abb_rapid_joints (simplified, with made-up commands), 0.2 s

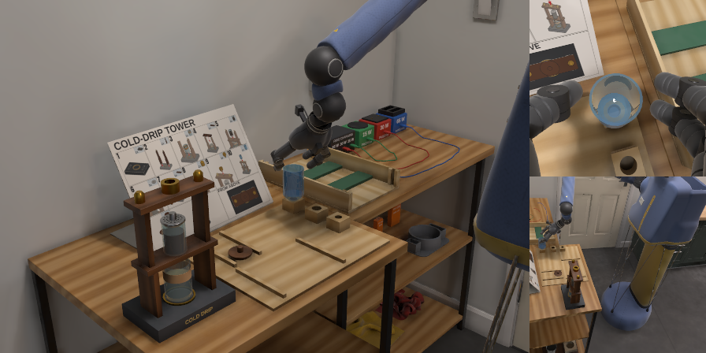R joints 97 32 -125 110 -66 -45 -80, 829 -240 930, 60 -25 -76, -38 -92 1, 70, tips 0 -47 177, 15 45 178, -15 46 178. Torso joints 807. Camera -163 981 1560, 62 -68 -39, -75 -66 -2
MoveAbsJ [97.2,32.1,-125.0,110.1,-65.5,-44.7,-79.9], v10, fine, tool0;
g_MoveTo 69.8;
Set_thumb [0.0,-46.9,176.7];
Set_index [15.2,45.1,177.9];
Set_middle [-15.2,45.5,177.9];
Set_torso [806.6];

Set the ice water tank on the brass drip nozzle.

MoveAbsJ [95.8,31.6,-125.3,109.0,-64.4,-45.6,-80.4], v100, fine, tool0;
g_MoveTo 70.5;
Set_thumb [0.0,-47.5,176.7];
Set_index [15.2,45.5,178.0];
Set_middle [-15.2,45.9,177.9];
